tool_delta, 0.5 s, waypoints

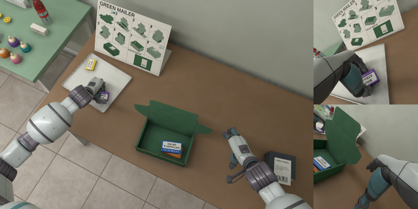R 319 1083 254, -2 99 14, -9 -14 99, 119, tips 22 -14 152, 30 129 154, 6 130 155. L -298 1235 591, 1 100 2, -9 2 -100, 51, tips 21 -18 154, 30 -89 155, 6 -89 155. Base. Camera 1260, 0 92 40, 100 0 0

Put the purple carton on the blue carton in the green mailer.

R500500500t499500500i500500500m500500499 L500500501500500500479t501484498i500510499m500506499
